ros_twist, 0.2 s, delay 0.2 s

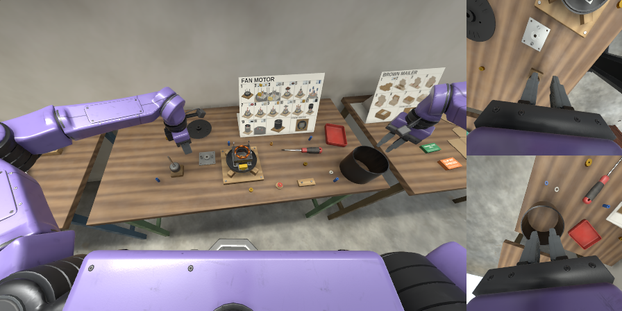R 480 -567 222, 0 0 -100, 75 66 -1, 22. L 490 182 194, 0 -1 -100, -92 -39 0, 27. Base. Head 0 57. Camera 120 0 714, 54 0 -84, 0 -100 0

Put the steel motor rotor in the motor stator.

right_twist: {linear: {x: 0.000, y: 0.000, z: 0.000}, angular: {x: 0.00, y: 0.00, z: 0.00}}
right_gripper: {position: 0.022}
left_twist: {linear: {x: -0.012, y: 0.083, z: -0.076}, angular: {x: 0.02, y: -0.01, z: 0.09}}
left_gripper: {position: 0.027}
cmd_vel: {linear: {x: 0.000, y: 0.000}, angular: {z: 0.00}}
head: {pan: 0.00, tilt: 0.00}
